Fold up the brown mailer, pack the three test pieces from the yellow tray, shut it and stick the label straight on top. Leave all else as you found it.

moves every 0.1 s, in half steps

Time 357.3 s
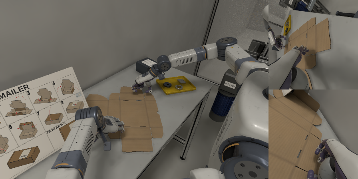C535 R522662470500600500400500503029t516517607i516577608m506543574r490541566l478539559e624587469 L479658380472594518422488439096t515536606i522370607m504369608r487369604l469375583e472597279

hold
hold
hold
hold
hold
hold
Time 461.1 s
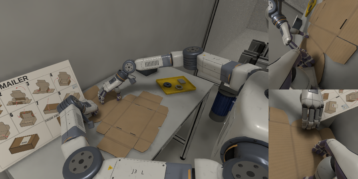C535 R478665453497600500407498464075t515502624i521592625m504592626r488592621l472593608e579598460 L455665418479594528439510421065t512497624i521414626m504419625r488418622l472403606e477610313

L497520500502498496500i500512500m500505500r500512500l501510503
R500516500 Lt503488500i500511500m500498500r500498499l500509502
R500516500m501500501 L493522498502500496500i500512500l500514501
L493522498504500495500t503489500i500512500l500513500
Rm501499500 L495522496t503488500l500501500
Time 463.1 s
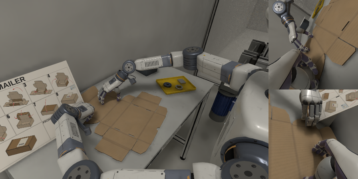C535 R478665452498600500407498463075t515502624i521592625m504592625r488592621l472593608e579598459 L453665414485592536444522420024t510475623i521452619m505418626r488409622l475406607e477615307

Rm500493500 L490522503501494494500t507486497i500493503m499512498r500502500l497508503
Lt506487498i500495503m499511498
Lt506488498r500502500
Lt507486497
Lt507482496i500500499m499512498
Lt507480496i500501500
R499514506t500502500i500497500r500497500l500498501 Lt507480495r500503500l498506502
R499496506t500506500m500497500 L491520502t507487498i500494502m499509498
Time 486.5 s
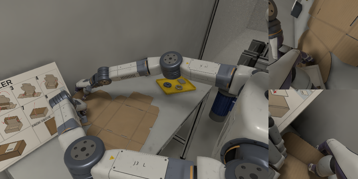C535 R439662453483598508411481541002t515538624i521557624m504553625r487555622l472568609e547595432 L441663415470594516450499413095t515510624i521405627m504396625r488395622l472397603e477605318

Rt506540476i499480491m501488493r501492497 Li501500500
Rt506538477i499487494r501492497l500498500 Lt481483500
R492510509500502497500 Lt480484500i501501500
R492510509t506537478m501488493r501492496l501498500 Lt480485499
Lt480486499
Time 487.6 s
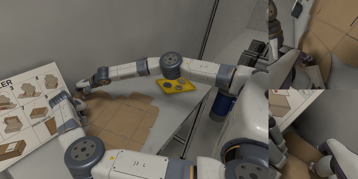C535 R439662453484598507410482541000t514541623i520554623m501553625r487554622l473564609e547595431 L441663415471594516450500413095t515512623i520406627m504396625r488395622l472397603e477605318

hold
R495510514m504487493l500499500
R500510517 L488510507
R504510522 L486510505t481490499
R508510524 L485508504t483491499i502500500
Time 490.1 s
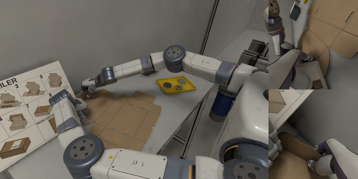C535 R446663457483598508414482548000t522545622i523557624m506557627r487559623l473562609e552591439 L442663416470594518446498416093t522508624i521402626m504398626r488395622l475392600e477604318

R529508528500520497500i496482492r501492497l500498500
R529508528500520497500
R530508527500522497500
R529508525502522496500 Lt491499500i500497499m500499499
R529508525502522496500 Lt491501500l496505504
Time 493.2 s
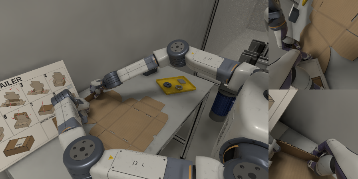C535 R457663458487598513434481572000t521544623i523556624m507559628r488563624l474564610e555586443 L443662416469593519443498418096t523511624i521397625m504396625r488395622l476387596e477604317

R531508524500520497500
R532508523500520497500
R532508523499520496500
R531510521499520496500
R531510521499520496500
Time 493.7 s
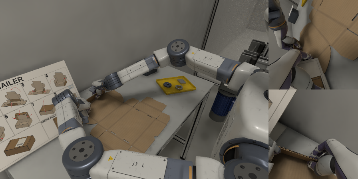C535 R459662457487598514439481577000t520543623i523555624m507560628r488564624l474565610e556585443 L444662416468593520442497418096t524512623i521397625m504396625r489394621l477387595e476604317

R530510523t501535478m498481491r500488495
hold
Lt490494502i500502501m500501501
Rr500489496 Lt490491502i500503501
Li500504501m500507500r499505501
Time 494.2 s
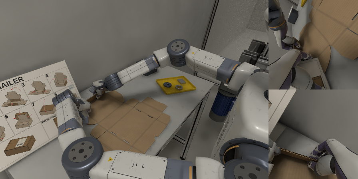C535 R460662456487598515440481578000t520543623i523555624m507561628r488565624l474565610e556585443 L444662416468592520442497419096t525511624i521398625m504397626r489394621l477386595e476604316

R523512528 Li500511500m500508499r499515500
R521512532499508496500
R518512534499506496500 Lt490494502i500507500m500502500
R515510536499504496500 L456516491497484490500t490495502i500504501m500499501
R512510536501502494500 Lt490496502
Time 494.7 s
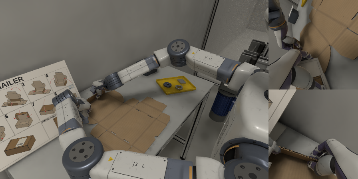C535 R460662457487598514438481576000t520543623i523555624m507560628r487564623l474565610e556585444 L444662416468592520442497419092t525510623i521402625m504404625r489407621l477386595e476605317

R511510537501502494500 Lt490497501i500503501m500499500
R509510536499502496500
R509508536500502497500 Lt491498501
R508508537500502497500
R507508535502500496500 Lr499501501
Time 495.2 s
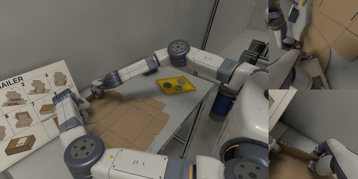C535 R458663459486598512433482572000t520543623i523555624m506559627r487562623l474563610e556586444 L444662417468593519443497418093t524510624i521401625m504403625r489407621l476386595e477604318

R505508536502500496500
R504506535500500497500 Lt492499500r499501500
R502506536500500497500 Lr499500500
R502506536503500498500 L463514481
R502506536503500498500 Lr499501501
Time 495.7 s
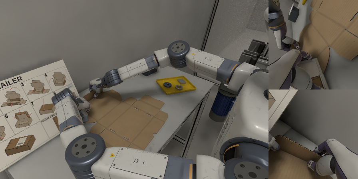C535 R456663460486598511428482567000t520544623i523555624m506557627r487561622l474563610e557587444 L443663417468593518444497417093t522510624i521400625m504403625r488405621l475386595e477604319

R501508534503500498500 Ll497501501
R502508536502502496500 Lr500501500l497501501
Lr500501500l497501501
Lr500501501l498501501
R509508531 Lr500502501
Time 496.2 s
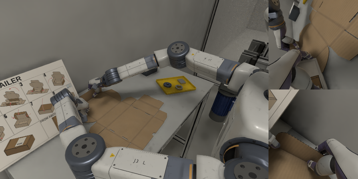C535 R455663461486599510425483563000t521544623i523555624m506557627r487560622l474563610e556588444 L442663417469593517445497417095t520510624i521398624m504403625r487401621l473383592e477604319

Lr500502501
Lr500502501l499501501
hold
hold
Lr501502501l499501501
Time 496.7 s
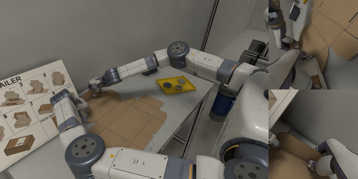C535 R455663461486599510425483563000t521544623i523555624m506556627r487560622l474563610e556588444 L442663416469594518445498416096t519511624i521397624m504403625r487397621l472381590e477605319

R505508534503504498500
R502508536503500498500
R498508537502498499500
R495508539504498499500 Lr500503501
R492508539504498499500
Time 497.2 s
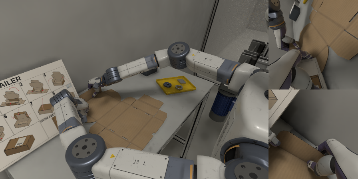C535 R454663461485599508421483559000t521543623i522554624m506555626r487558621l474562610e557589444 L442663416469594518445498416096t519511624i521396624m504402625r487396621l472380590e477605319

R490508540504498499500
R487508540504498499500r501495498l499497499 Lr500503501
R486510538504498499500
R483508538504496499500
R482510536504496499500
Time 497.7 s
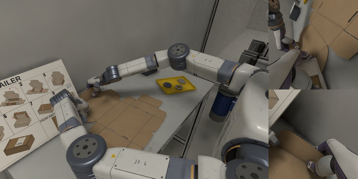C535 R452662462485599507417484553000t521540623i522553624m506552625r488555620l473560609e556590444 L442663416469594518446498416096t518511624i521396624m504402625r487395621l472380590e477605319

R484510535504498499500
hold
R490512533506504501500
hold
hold
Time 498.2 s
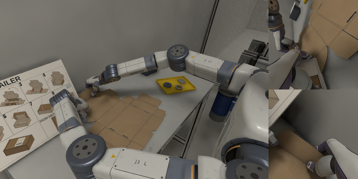C535 R451663462485599507415484550000t522540624i522553623m506551625r488554620l472559609e556591443 L442663416470594518446498416096t518511624i521396624m504402625r487395621l472380590e477605319

hold
hold
hold
R490508533504502499500
R487508535504500499500
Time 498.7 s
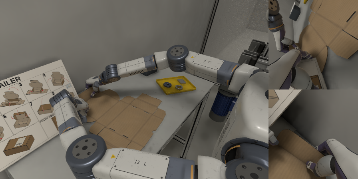C535 R451663463486599506415484549000t522539624i522552623m506551625r488554620l472559609e556592443 L442663416469594518446498416096t518511624i521396624m504402625r487395621l472380590e477605319

R482508536506498501500
R479508538504498502500
R475508536504496502500
R474510535504496502500
R473510530505496504500t498544476i498489494m499494496
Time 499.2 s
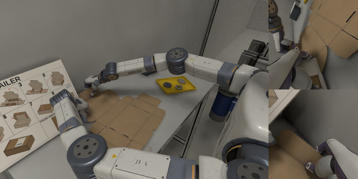C535 R449662464486599505412485544000t524534625i521550622m505548623r488552619l472559609e554594441 L442662416470594518446498416096t519511624i521396624m504402625r487395621l472381590e477605319

R471510532505496504500
R469512531505496504500
R469512531505496504500t499546475
R473512530505498504500t499547474
hold
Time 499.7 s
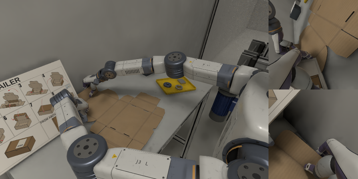C535 R447662464487599504409486539002t524531626i518548621m504546622r488552619l472559609e552598438 L442662416469594517447498415096t520511624i521396624m504402625r487395621l472381591e477605319

R479514528506502505500
Rt498549474
hold
R482512529
R486512531506508505500
R490512533506510505500
R493512533505512504500
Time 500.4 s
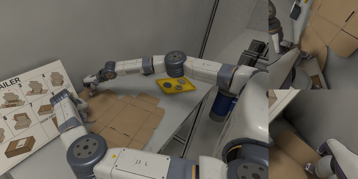C535 R447662464486599505410485541001t524531626i518548621m504546622r488552619l472559609e552597439 L442662416469594517447498415096t520511624i521396624m504402625r487395621l472381591e477605319

R497514535504512505500
R499514536505514504500
R503514538505514504500
R505514539504514502500
R506512538504514502500
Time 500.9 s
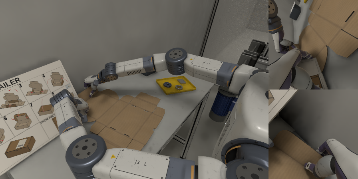C535 R448662464485599506413484546000t525534625i518550622m503549623r488552619l472559609e554594441 L442663416469594517447498415096t521511624i521396624m504402625r487395621l472381590e477605319

R509512538506514501500
R512512539504514499500
R513514540503514500500
R516514541503516500500
R517512540504516499500
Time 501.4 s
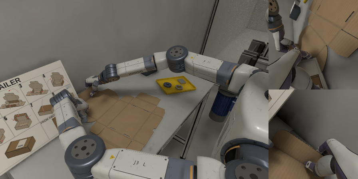C535 R450662464484598507416483552000t526538624i518552622m503551624r488554620l473560609e555592443 L442663416469594517446498416096t521511624i521396624m504402625r487395621l472381590e477605318

R519512541503518498500
R520512540503518498500
R521512542503516498500
hold
hold
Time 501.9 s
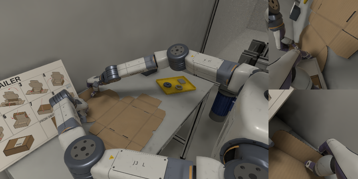C535 R452662464485598508419483556000t527539624i518552622m503552625r488555620l473560609e556591444 L442663416469593518445498416096t519511624i521396624m504402625r487395621l472380590e477605318

R514512542503510498500
R511512542
R508512544503508498500
R505512544503506498500
R504512545503504498500
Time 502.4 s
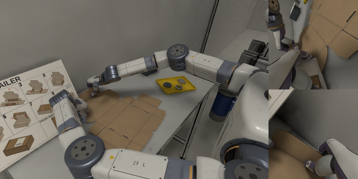C535 R452662464485598508419483556000t527538624i518552622m503552625r488555620l473560609e556591444 L442663416470593518445498416096t519511624i521396624m504402625r487395621l472380590e477605318

R502512546503504498500
R501512544503504498500
R498510544504504499500
R497510545504504499500
hold
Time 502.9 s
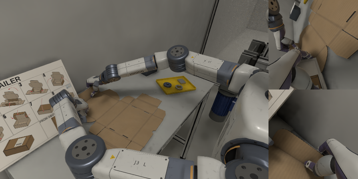C535 R451663464485599507417484553000t527538624i518552622m503551624r488554620l472560609e556592443 L442663416470594518446498416096t519511624i521396624m504402625r487395621l472380590e477605319

hold
hold
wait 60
R497510542506506501500
R490510543506502501500
R484510545504498499500
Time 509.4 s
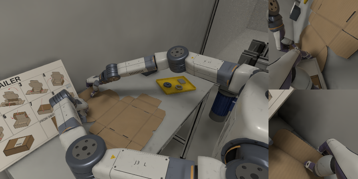C535 R451663464485599506415484551000t528536624i518551622m503550624r488553620l472560609e556593443 L442663416470594518446498416096t519511624i521396624m504402625r487395620l472380590e477605319

R478510544506498498500
R476510541506498501500
R479510538
R481510537507504502500
hold
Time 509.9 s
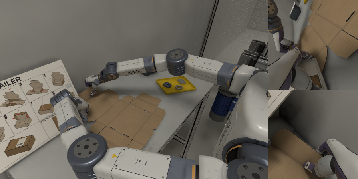C535 R449662465486599505413486547000t528533625i518549621m503547623r488552619l472559609e554595441 L442662416470594517446498416096t519510624i521396624m504402625r487395620l472381590e477605319

R484512535
R484512535
hold
R488512534507508502500
R495512536507512502500
R501512537507516502500
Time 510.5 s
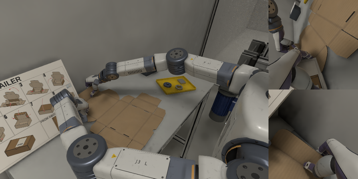C535 R450662465486599505414485549000t528534625i518549622m503548623r488552619l472559609e555595442 L442663416470594517446498416096t519510624i521396624m504401625r487395620l472380590e477605319

R507512535507518502500
R511512537507518502500
R515512536506518501500
R519512538504518499500
R523514538504518499500
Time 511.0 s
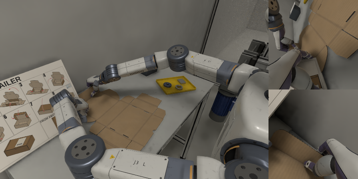C535 R452662465485599507419483556000t528538624i518552622m503552625r488555620l473560609e556592444 L442663416470594518446498416096t519510624i521396624m504402625r487395620l472380590e477605318

R526512538504520499500
R529512538503520498500
R530514540503522498500
R533514537502522496500t494539477m502489494r500497499
R531514537
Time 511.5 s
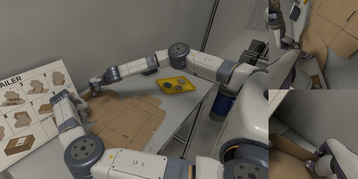C535 R455662464485598509424482563000t526540624i518553623m503555625r488557621l473560609e558590446 L442663416470594518445498417096t519510624i521396624m504401625r487394620l472380589e477605318

R526514538502514496500 Li500509502m500501500l499501501
hold
hold
hold
R516514541502506496500
R510514543502502496500 Lt495493501i500513502m500503500
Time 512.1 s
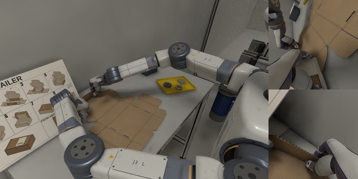C535 R455662464485598510424482563000t526540624i518553623m503555625r488557621l473560609e558590446 L442663417469593518445498417096t520510624i521395624m504401625r487394620l472379589e477605319

R505514544502500496500 Lt496486503i500516503m500505500r500505502
R501514544502500496500 Lt496479504i500520503m500507500r500506502
R498514544500498497500 Lt496482503i500518503
R495514544500498497500 Lt495490502i500515503m501504501r500505502
R491514544503498498500 Lt494497501i500513503m501503501
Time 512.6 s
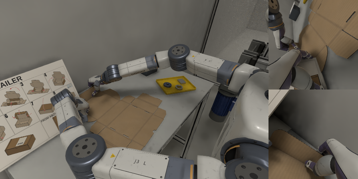C535 R453662465485599507419483557000t526540624i518553623m503553625r488556621l473561609e558592445 L442663417469594517446497416089t521503626i521396623m503402625r487394620l472380589e477605319

R487514542503498498500 Lt494500500i500512503m501502501r500504501
R484512542504498499500 Lt494502499i500511502m500502500r500503501
R479512541506496498500 Lt495503499
R475512539507496500500 Lt495504499i500510502r500504501
R471514537506496501500 Lm501502500r500504501
